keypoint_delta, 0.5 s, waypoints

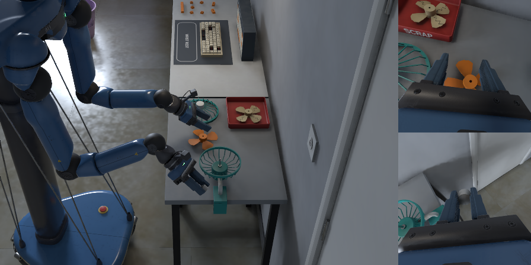R 29 1332 1189, 73 59 -35, -43 0 -90, 25. L 50 1423 1635, 80 59 5, 6 0 -100, 62. Camera 2251, 1 67 74, 100 -1 0

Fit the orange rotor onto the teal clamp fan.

R500500500490500478511500522 L463499481493501483507502483
